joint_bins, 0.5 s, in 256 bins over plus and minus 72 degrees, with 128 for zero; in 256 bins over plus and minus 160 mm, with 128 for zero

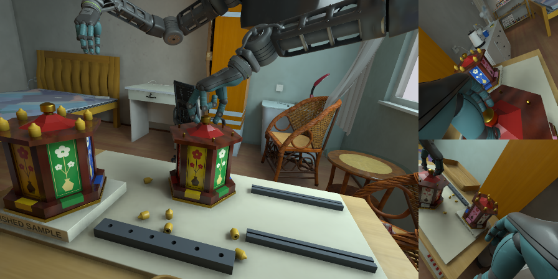R joints 35 49 -22 87 82 -80 -46, 571 -339 1146, 0 0 -100, 50 87 0, 63, tips 15 8 124, 23 86 125, 6 86 126, -10 40 66. L joints 49 58 -93 128 8 -56 73, 396 126 1000, 7 -4 -100, -93 36 -7, 37, tips 15 -20 124, 24 -73 126, 6 -73 126, -10 -42 58. Torso joints 553. Base. Camera 727 579 1143, -57 -75 -34, -81 58 8

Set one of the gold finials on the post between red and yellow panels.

128 128 128 128 128 128 128 167 128 128 128 128 128 128 128 128 128 128 128 128 131 130 130 133 133 125 126 108 128 126 128 128 129 128 128 128 128 128 129 132 128 128 128 128
